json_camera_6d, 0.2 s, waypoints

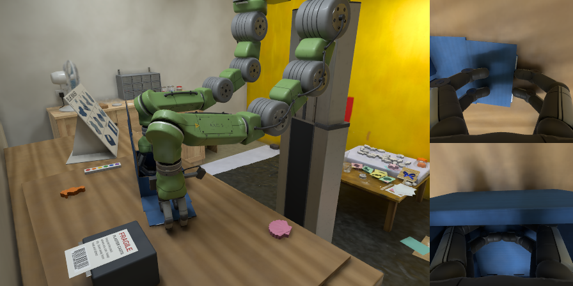R -214 111 981, 0 94 33, 95 -11 31, 0, tips 18 -7 127, 18 7 126, -18 7 126, -18 -6 127. L -112 196 725, -2 89 46, 34 44 -83, 39, tips 18 28 131, 18 -27 131, -18 -27 131, -18 27 130. Base. Camera 442, -2 -94 -34
{"right": {"position": [-0.214, 0.111, 0.981], "rotation": [-0.326, -0.313, 0.892, 0.945, -0.112, 0.306], "gripper": 0.000, "thumb": [0.018, -0.007, 0.127], "index": [0.018, 0.007, 0.126], "middle": [-0.018, 0.007, 0.126], "ring": [-0.018, -0.006, 0.127]}, "left": {"position": [-0.112, 0.196, 0.725], "rotation": [0.941, -0.135, 0.309, 0.336, 0.439, -0.833], "gripper": 0.039, "thumb": [0.018, 0.028, 0.131], "index": [0.018, -0.027, 0.131], "middle": [-0.018, -0.027, 0.131], "ring": [-0.018, 0.027, 0.130]}, "base": [0.000, 0.000, 0.000]}

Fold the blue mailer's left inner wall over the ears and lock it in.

{"right": {"position": [-0.209, 0.125, 0.989], "rotation": [-0.326, -0.317, 0.890, 0.945, -0.130, 0.300], "gripper": 0.000, "thumb": [0.018, -0.008, 0.129], "index": [0.018, 0.006, 0.127], "middle": [-0.018, 0.006, 0.128], "ring": [-0.018, -0.005, 0.128]}, "left": {"position": [-0.115, 0.193, 0.731], "rotation": [0.943, -0.135, 0.305, 0.332, 0.450, -0.829], "gripper": 0.039, "thumb": [0.018, 0.028, 0.131], "index": [0.018, -0.027, 0.131], "middle": [-0.018, -0.027, 0.131], "ring": [-0.018, 0.028, 0.130]}, "base": [0.000, 0.000, 0.000]}
